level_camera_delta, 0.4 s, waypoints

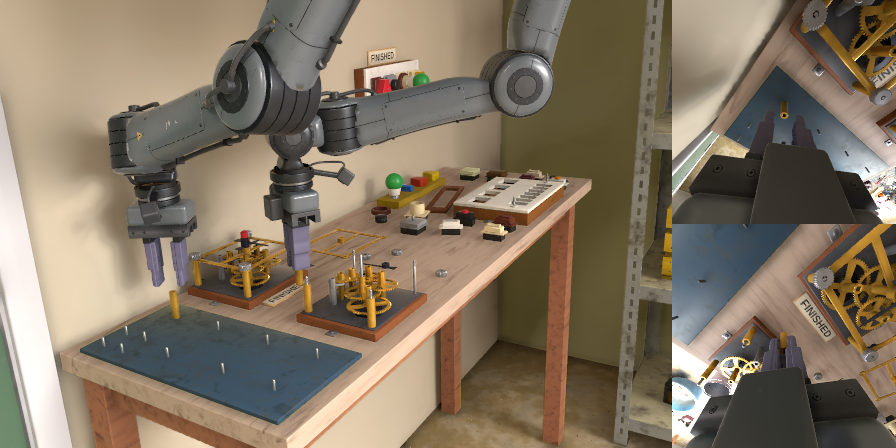R -84 378 1030, -1 100 0, -44 0 90, 11. L -288 382 997, 0 100 0, 100 0 -8, 28. Base. Camera 455, -2 30 95, 100 6 0

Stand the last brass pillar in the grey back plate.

R650453494500500500489 L501500500 B500500500
